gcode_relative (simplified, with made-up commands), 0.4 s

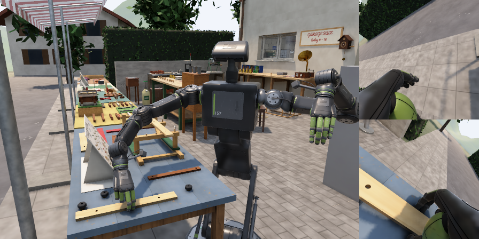R 633 -258 15, 2 1 -100, 70 72 2, 52, tips 14 12 124, 24 79 125, 7 79 125, -10 40 66, -21 39 60. L 383 385 311, 0 -1 -100, -100 9 0, 96, tips 15 12 123, 21 -106 124, 4 -106 125, -13 -107 122, -28 -104 102. Base. Camera 1350 285 592, -88 -39 -25, -40 91 0

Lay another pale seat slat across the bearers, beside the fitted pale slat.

T1 G91 G1 X0.0 Y0.0 Z0.0 A0.0 B0.0 C0.0 S30.3
T1 M100 (index) 0.0 -5.1 0.1
T1 M100 (middle) 0.0 -5.1 0.1
